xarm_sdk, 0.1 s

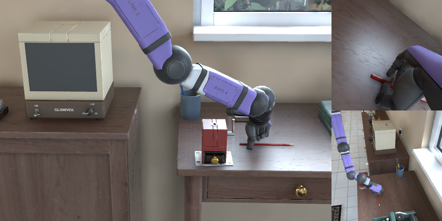R 425 281 -4, -6 1 -100, 17 99 0, 1, tips 18 33 104, 19 62 104, 6 37 87, -8 31 79, -18 33 71. Base. Camera 217 -1135 655, -4 93 -36, 100 4 -1
arm.set_servo_cartesian([424.9, 280.9, -4.5, 179.7, -3.5, 170.1])
arm.set_gripper_position(11)
arm.move_thumb(17.8, 33.2, 103.6)
arm.move_index(18.6, 62.2, 104.0)
arm.move_middle(6.4, 36.6, 86.5)
arm.move_ring(-8.5, 31.2, 78.6)
arm.move_little(-18.3, 32.5, 70.5)
base.move(0.0, 0.0, 0.0)

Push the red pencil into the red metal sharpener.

arm.set_servo_cartesian([424.9, 280.8, -5.5, 179.8, -3.5, 170.1])
arm.set_gripper_position(0)
arm.move_thumb(17.8, 34.6, 104.1)
arm.move_index(19.2, 58.2, 104.0)
arm.move_middle(6.4, 36.8, 86.5)
arm.move_ring(-8.5, 31.3, 78.6)
arm.move_little(-18.0, 32.8, 70.9)
